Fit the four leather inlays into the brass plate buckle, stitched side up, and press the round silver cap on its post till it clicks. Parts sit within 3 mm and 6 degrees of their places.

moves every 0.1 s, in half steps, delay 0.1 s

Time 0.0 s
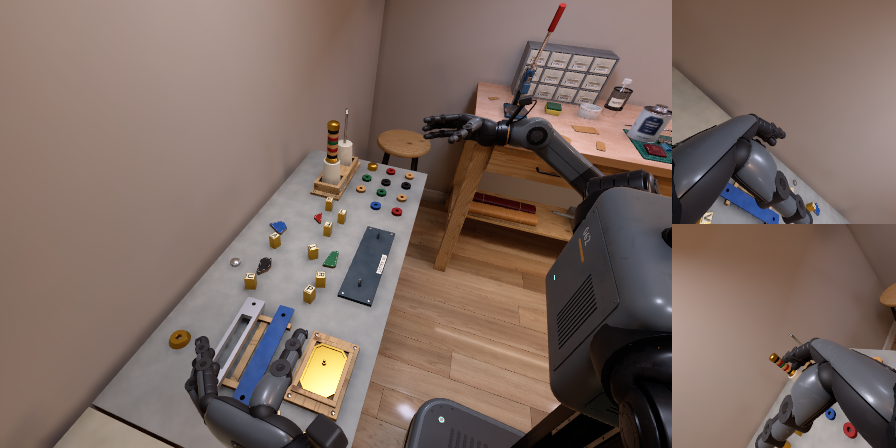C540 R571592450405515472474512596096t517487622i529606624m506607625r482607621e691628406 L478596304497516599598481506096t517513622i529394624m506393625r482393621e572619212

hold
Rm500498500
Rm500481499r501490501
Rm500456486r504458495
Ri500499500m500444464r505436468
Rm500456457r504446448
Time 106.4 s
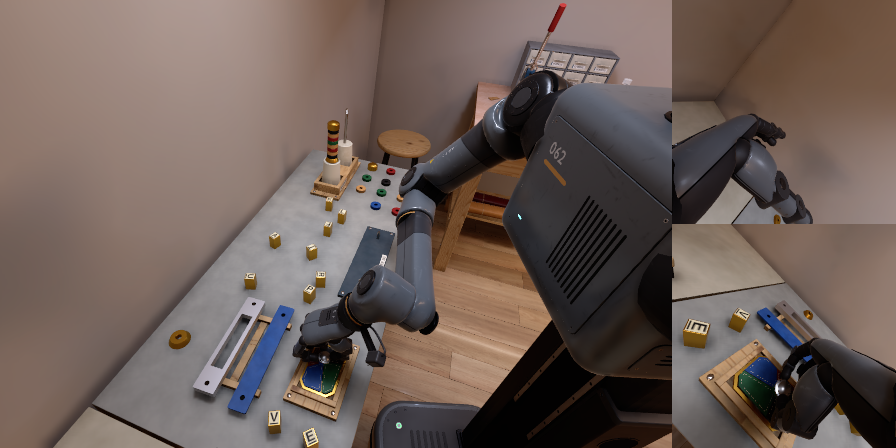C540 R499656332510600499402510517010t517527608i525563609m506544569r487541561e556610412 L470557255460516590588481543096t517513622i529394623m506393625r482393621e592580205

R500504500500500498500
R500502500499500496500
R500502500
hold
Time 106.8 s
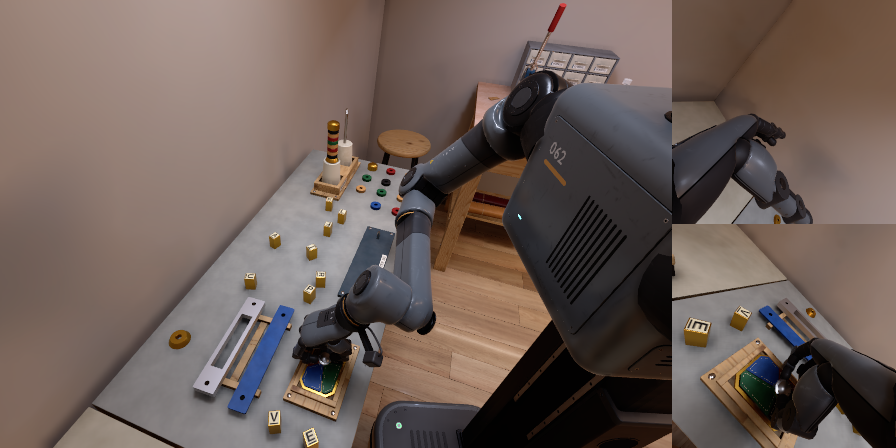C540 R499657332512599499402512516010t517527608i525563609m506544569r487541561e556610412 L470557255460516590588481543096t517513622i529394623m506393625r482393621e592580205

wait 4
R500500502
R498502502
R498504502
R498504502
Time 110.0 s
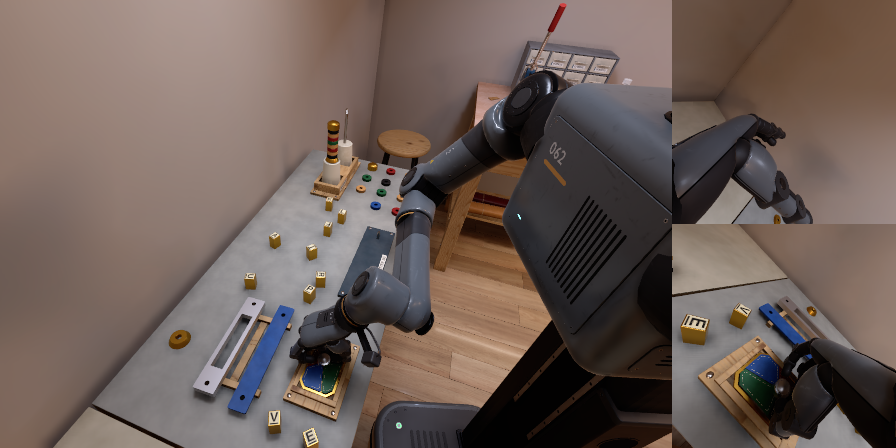C540 R499658332512599499402512516018t517522608i526570609m506544573r487540565e556610412 L470557255460516590588481543096t517513622i529394623m506393625r482393621e592580205

R500480500
R496482501501500504500m500500501r500500501
R494486501502500508500m500500501r500500501
R490492500503500514500
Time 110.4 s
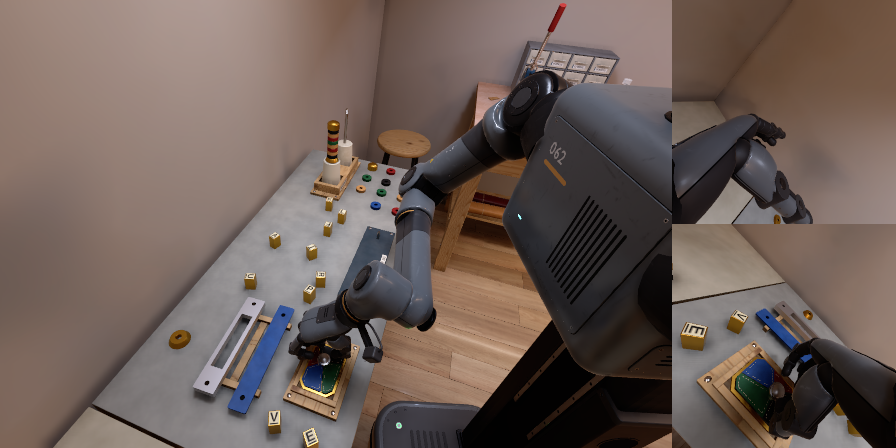C540 R499654332510599499402510516018t517522608i526570609m506544574r487540566e556610412 L470557255460516590588481543096t517513622i529394623m506393625r482393621e592580205

R485496499502500520500
R485500499503500522500e495494507
R488500501502500520500
R490500500502498516500
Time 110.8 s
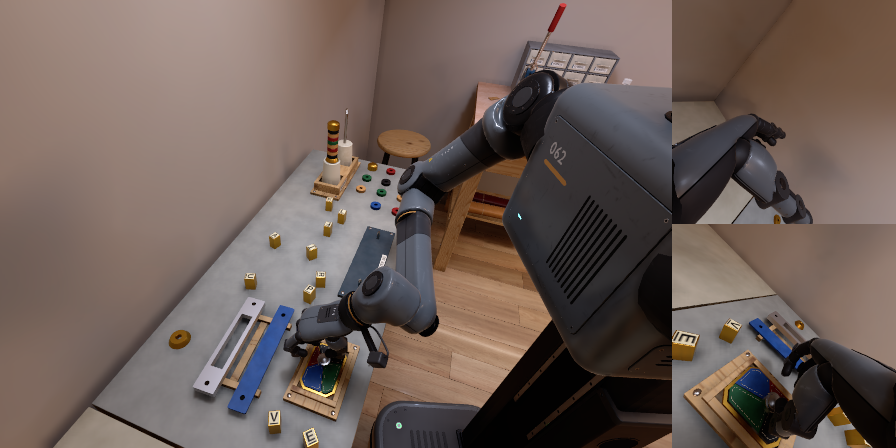C540 R495653332496600502401495517018t517522608i526570609m506544575r487540566e555609413 L470557255460516590588481543096t517513622i529394623m506393625r482393621e592580205

R492502502501500512500
R494504501500500508500
R496506501501500506500
R498508500
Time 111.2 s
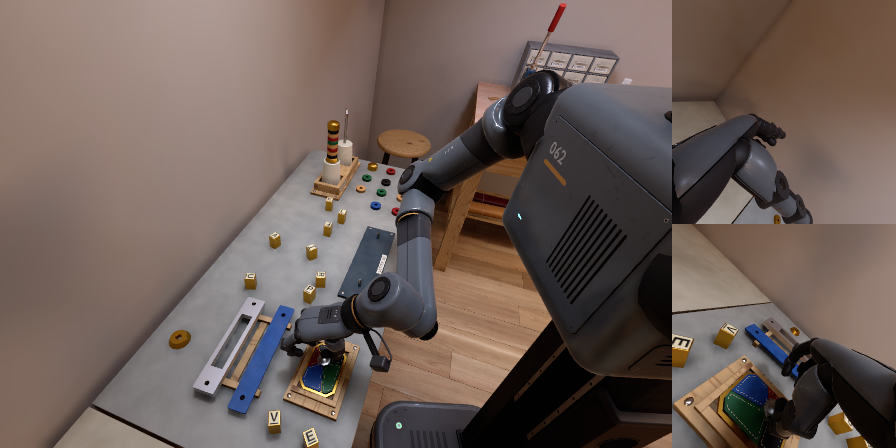C540 R493654333487599502402487516018t517522608i526570609m506544575r487540566e555609413 L470557255460516590588481543096t517513622i529394623m506393625r482393621e592580205

R500508500
R502508500
R502508500
R500512500
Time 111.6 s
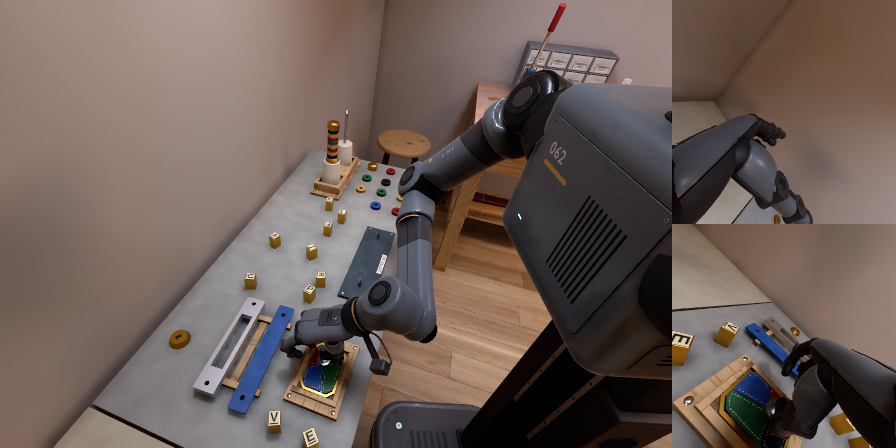C540 R493655332486599503402486516017t517523607i526570609m506544575r487540566e555609413 L470557255460516590588481543096t517513622i529394623m506393625r482393621e592580205

R500516500
R500520502500500500500
R498522502t501498502
R498524502
